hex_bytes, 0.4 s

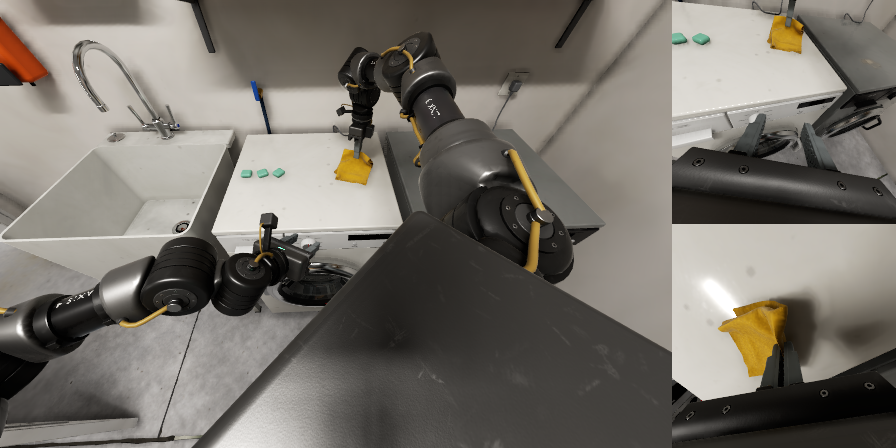R 79 499 719, -4 99 -10, 39 11 91, 3. L -76 452 295, 34 58 74, 91 0 -41, 50. Camera 556, 0 79 61, 100 0 0

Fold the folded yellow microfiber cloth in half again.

8028FA91B7FA7FB801FB68008008008008008008C0
